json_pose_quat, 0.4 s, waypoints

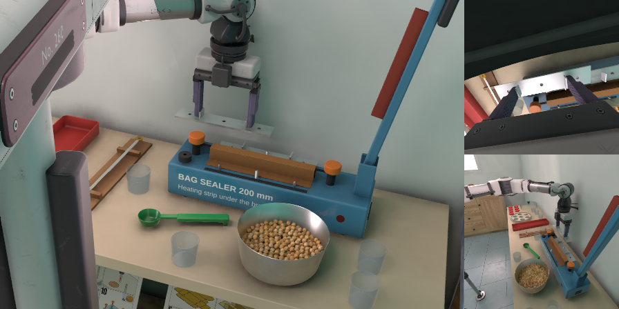R 795 -287 128, -1 0 -100, -26 -96 0, 94. Base. Camera -300 -310 710, 85 0 -52, 4 -100 7
{"arm": {"position": [0.795, -0.287, 0.128], "rotation": [0.000, 0.991, -0.133, -0.003], "gripper": 0.094}, "base": [0.000, 0.000, 0.000]}

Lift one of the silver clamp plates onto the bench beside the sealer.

{"arm": {"position": [0.815, -0.276, 0.066], "rotation": [0.003, 0.992, -0.128, 0.000], "gripper": 0.084}, "base": [0.000, -0.001, 0.000]}
